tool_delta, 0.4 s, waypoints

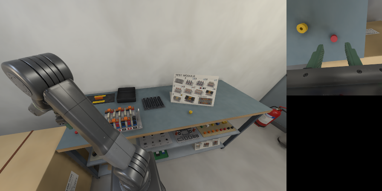R -498 574 405, 1 100 0, 16 0 -99, 45. Base. Head -11 38. Camera 684, 0 62 79, 100 0 0

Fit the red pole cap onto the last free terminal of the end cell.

R486498594500499500500 B500500500
